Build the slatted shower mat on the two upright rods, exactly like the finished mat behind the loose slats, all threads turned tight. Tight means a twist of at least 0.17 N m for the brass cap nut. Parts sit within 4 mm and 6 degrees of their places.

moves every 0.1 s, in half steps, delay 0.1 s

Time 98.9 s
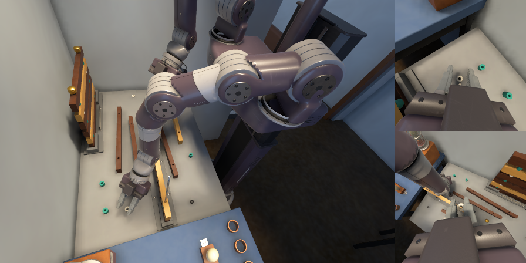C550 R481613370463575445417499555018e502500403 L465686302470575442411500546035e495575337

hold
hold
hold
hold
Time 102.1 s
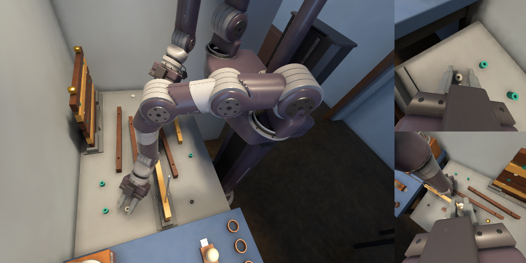C550 R481616371465576445415500553018e510504409 L464692303470576442411500546035e492581338

hold
R502504500 L502506500
R502508500 L502514502
R502510500 L502516502
R502510500 L502514502
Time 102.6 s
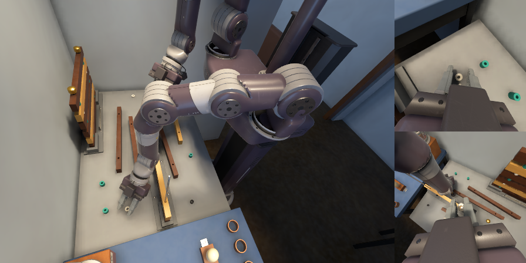C550 R481617371465576445415500553018e508505408 L464695303470576442411500545035e492584338

R502510500 L502510500
R504514501 L502506500500500500479
R504526501
R502540500
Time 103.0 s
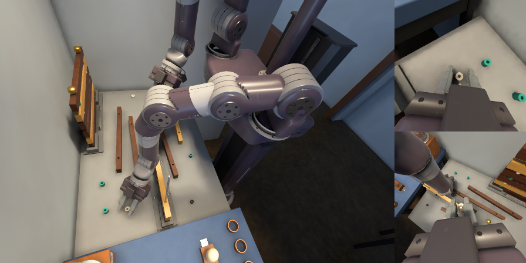C550 R481620371465576445415500553018e506509406 L464697303470576442411500546019e493586338

R502562500
R502582502
R502590502 L502498500500500500495
R504592503
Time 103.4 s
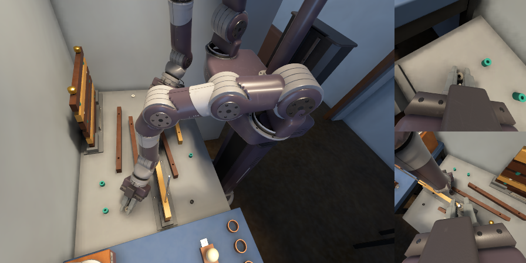C550 R481633371465576445415500553018e499521401 L464697303470576442411500546017e493586338

R506590503
R504590503 L502496500
R504590503 L502484500
R504586503 L502466500
